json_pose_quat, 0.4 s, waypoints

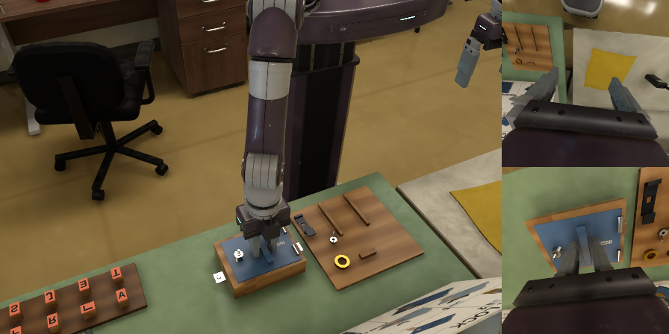R 481 -403 59, 0 0 -100, -8 100 0, 28. L 411 85 324, 0 0 -100, 0 100 0, 94. Base. Camera 1000 -579 818, -69 20 -70, 30 95 -2
{"right": {"position": [0.481, -0.403, 0.059], "rotation": [0.002, 0.042, -0.999, -0.001], "gripper": 0.028}, "left": {"position": [0.411, 0.085, 0.324], "rotation": [0.001, 0.000, -1.000, -0.001], "gripper": 0.094}, "base": [0.000, 0.000, 0.000]}

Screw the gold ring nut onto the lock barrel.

{"right": {"position": [0.481, -0.403, 0.060], "rotation": [0.002, 0.042, -0.999, -0.002], "gripper": 0.030}}
